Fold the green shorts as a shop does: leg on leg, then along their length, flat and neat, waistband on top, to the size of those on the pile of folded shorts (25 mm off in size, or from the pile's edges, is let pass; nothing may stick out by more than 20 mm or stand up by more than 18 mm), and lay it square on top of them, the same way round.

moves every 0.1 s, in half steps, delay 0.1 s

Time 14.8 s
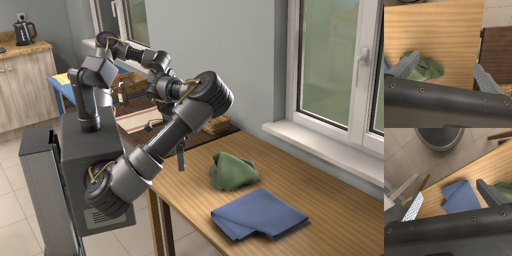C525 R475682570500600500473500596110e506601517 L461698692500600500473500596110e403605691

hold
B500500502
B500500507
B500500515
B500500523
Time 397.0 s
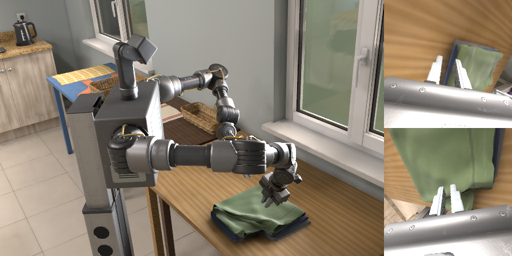C525 R555741579475589538549546425012e531649513 L546750645541585467547450428024e518659725

R547528460502500501500
R534518472
R516510485
hold
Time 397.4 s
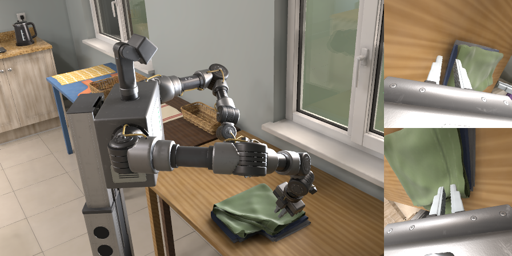C525 R565746571474588539548547426012e532653516 L546750645541585467547450428024e518659725

hold
hold
R500504500497500497500
R498506499492500493500
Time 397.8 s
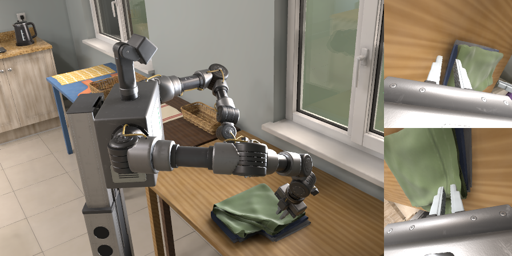C525 R565746570474588539549547426012e532653517 L546750645541585467547450428024e518659725

R496512499483500489500
R494514498478502485500
R491518497473500481500
R491520497473500481500
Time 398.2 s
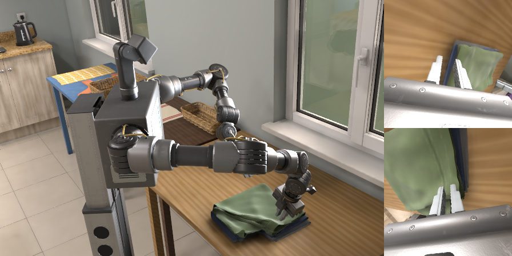C525 R565749570482594529551534421012e532651518 L546750645541585467547450428024e518659725

R489522494472500483500
R489524494474500484500
R488522493478500485500
R486522493480500486500
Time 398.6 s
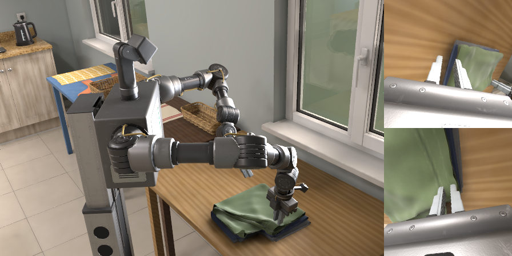C525 R563753569493599511554513417012e533650523 L546750645541585467547450428024e518659725

R484518492484500490500
R483514489489500494500
R483512487493500495500
R484510490
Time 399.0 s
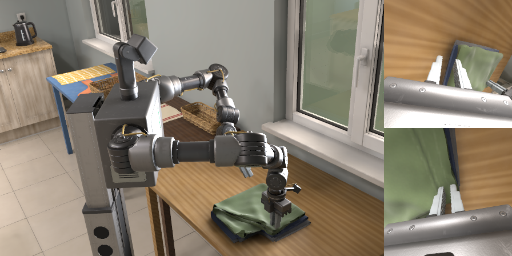C525 R560757567499600502555502416012e533650524 L546750645541585467547450428024e518659725

R486510491498500499500
R490510492
R491510495
hold
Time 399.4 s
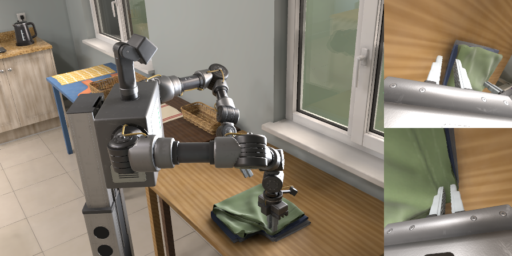C525 R558759566500600500555500416012e533651523 L546750645541585467547450428024e518659725

R494506498
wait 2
R497504497
hold
R496496499
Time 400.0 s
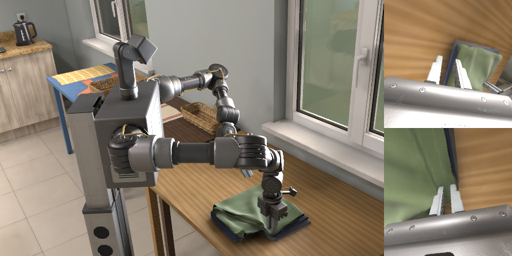C525 R557759565500600501555500416012e533651523 L546750645541585467547450428024e518659725

R498480499
R502466501503500503500
R507460505509500505500
R512462507516500510500
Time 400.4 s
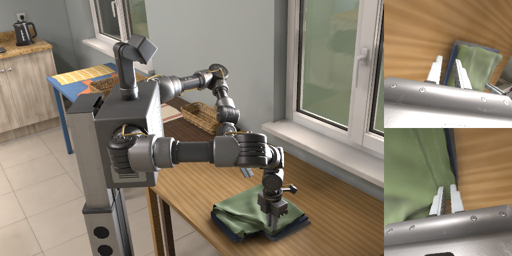C525 R557754565499600502555502416012e533649522 L546750645541585467547450428024e518659725

R516470508520500514500
R519476507522500515500
R519484507524500515500
R518486509524500515500
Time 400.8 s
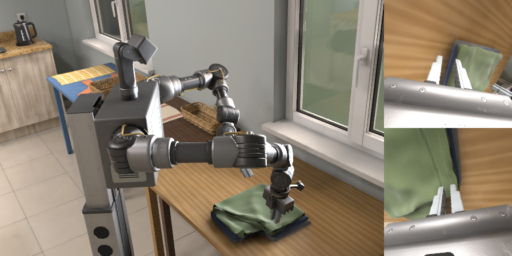C525 R560749567490598515554518418012e532647517 L546750645541585467547450428024e518659725

R516488510524500515500
R516490508522500515500
R516492508522500515500
R514494507520500514500
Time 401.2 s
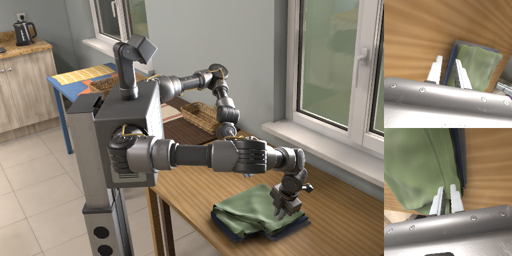C525 R564746569479592532551538423012e531651515 L546750645541585467547450428024e518659725

R511496506517500511500
R507498505511500506500
hold
hold
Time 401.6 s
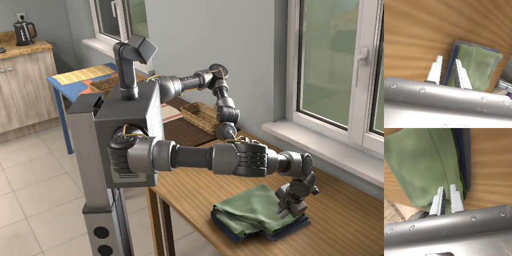C525 R566746570474588539548547426012e532653516 L546750645541585467547450428024e518659725

R500500500
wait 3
R496500501498498499508
R489500502495494496500
R479500505490490492500
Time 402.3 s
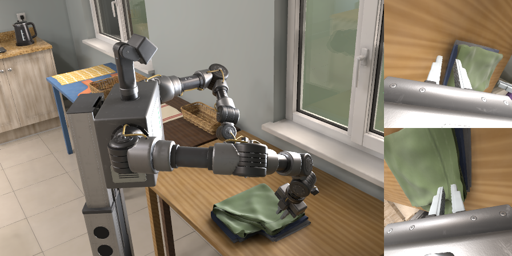C525 R565746570475589538550545426020e532653516 L546750645541585467547450428024e518659725

R474502507485486488500
R469502508482482485500
R468502507481480482500
R466502507479480482500
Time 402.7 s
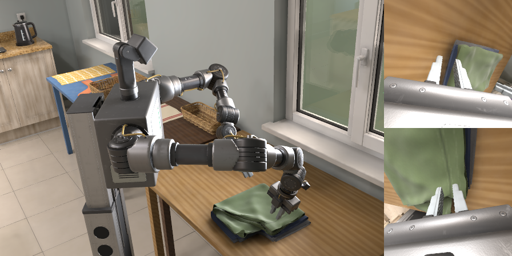C525 R559747571480595525562532428020e532648517 L546750645541585467547450428024e518659725

R468502507479480482500
R469504508480480484500e504470536
R471504509484480486500e503474533
R471508511487480484500e502482529
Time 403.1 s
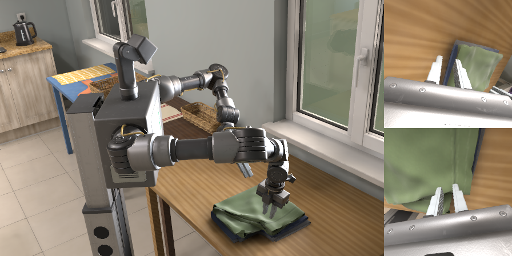C525 R553747573489599510574515434020e532643523 L546750645541585467547450428024e518659725

R471514511488480485500e503494527
R476516506488482485500
R483518505488482487500
R491520501493488491500
